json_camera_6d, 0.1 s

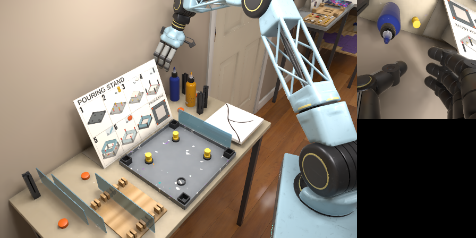R -66 -265 1404, -35 76 55, -34 44 -83, 33, tips 0 -29 176, 30 28 178, 0 27 178, -30 27 178. Base. Camera 897, 0 -78 -62
{"arm": {"position": [-0.066, -0.265, 1.404], "rotation": [0.873, 0.477, -0.102, -0.339, 0.443, -0.830], "gripper": 0.033, "thumb": [0.000, -0.029, 0.176], "index": [0.030, 0.028, 0.178], "middle": [0.000, 0.027, 0.178], "ring": [-0.030, 0.027, 0.178]}, "base": [0.000, 0.000, 0.000]}

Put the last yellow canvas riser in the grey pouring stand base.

{"arm": {"position": [-0.069, -0.226, 1.432], "rotation": [0.902, 0.430, -0.044, -0.276, 0.497, -0.823], "gripper": 0.033, "thumb": [0.000, -0.029, 0.176], "index": [0.030, 0.027, 0.178], "middle": [0.000, 0.027, 0.179], "ring": [-0.030, 0.027, 0.178]}, "base": [0.000, 0.000, 0.000]}
